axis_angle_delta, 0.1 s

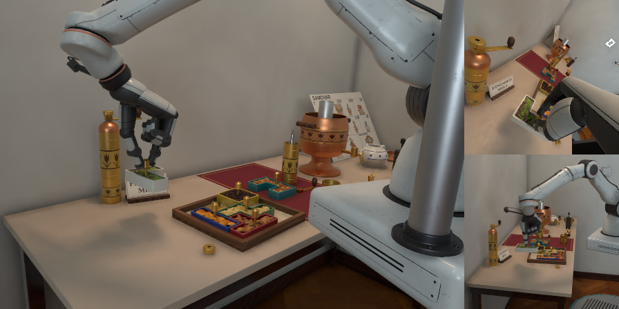R 458 449 171, 1 1 -100, 35 -93 -1, 1, tips 22 52 176, 23 83 178, 10 64 89, -14 60 80, -31 59 72. Camera -393 597 407, 89 -38 -25, -38 -92 4

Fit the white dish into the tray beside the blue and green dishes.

position: -0.1 -2.8 0.0; rotation: -0.02 0.05 -1.00 15.3; gripper: 0.0; thumb: 0.2 1.8 -0.6; index: 0.2 -1.7 -0.6; middle: 0.0 -0.1 0.0; ring: 0.0 0.0 0.0; little: 0.1 0.0 0.1
